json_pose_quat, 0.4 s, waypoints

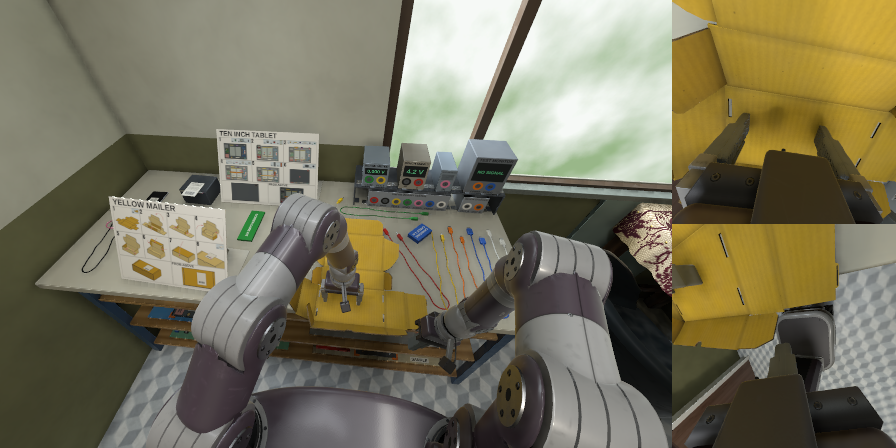R 317 -173 37, 2 42 -91, -2 -91 -42, 0. L 446 30 15, 6 0 -100, -2 -100 0, 93. Base. Camera 21 6 790, 69 7 -72, 10 -100 0
{"right": {"position": [0.317, -0.173, 0.037], "rotation": [0.215, -0.977, 0.010, -0.007], "gripper": 0.000}, "left": {"position": [0.446, 0.030, 0.015], "rotation": [0.000, 1.000, -0.010, 0.029], "gripper": 0.093}, "base": [0.000, 0.000, 0.000]}

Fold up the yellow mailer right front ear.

{"right": {"position": [0.291, -0.152, 0.028], "rotation": [0.208, -0.978, 0.010, 0.003]}, "left": {"position": [0.445, 0.030, 0.010], "rotation": [0.002, 0.999, -0.011, 0.030], "gripper": 0.094}}
